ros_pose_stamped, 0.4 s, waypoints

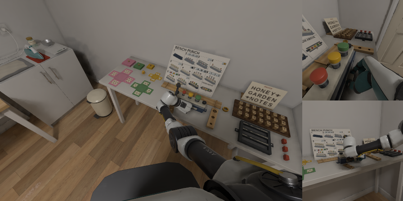R 539 -359 818, 40 -38 -84, -66 -75 3, 10, tips 15 28 124, 15 62 126, 6 45 62, -10 43 56, -22 42 51. Base. Camera 70 -16 1517, 63 -11 -77, -17 -99 0
pose: {position: {x: 0.5391, y: -0.3589, z: 0.8183}, orientation: {x: 0.898, y: -0.334, z: 0.264, w: 0.112}}
gripper: {position: 0.0103}
thumb: {thumb_x: 0.0154, thumb_y: 0.0281, thumb_z: 0.1244}
index: {index_x: 0.0155, index_y: 0.0619, index_z: 0.1258}
middle: {middle_x: 0.0062, middle_y: 0.0447, middle_z: 0.0624}
ring: {ring_x: -0.0101, ring_y: 0.0433, ring_z: 0.0557}
little: {little_x: -0.0219, little_y: 0.0417, little_z: 0.0507}
base: {forward: 0.0000, left: 0.0000, turn_left: 0.000}

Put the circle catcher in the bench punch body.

pose: {position: {x: 0.5316, y: -0.3524, z: 0.8237}, orientation: {x: 0.898, y: -0.334, z: 0.264, w: 0.112}}
gripper: {position: 0.0171}
thumb: {thumb_x: 0.0154, thumb_y: 0.0245, thumb_z: 0.1244}
index: {index_x: 0.0149, index_y: 0.0692, index_z: 0.1257}
middle: {middle_x: 0.0063, middle_y: 0.0438, middle_z: 0.0691}
ring: {ring_x: -0.0101, ring_y: 0.0406, ring_z: 0.0604}
little: {little_x: -0.0209, little_y: 0.0395, little_z: 0.0559}
base: {forward: 0.0001, left: -0.0001, turn_left: 0.000}
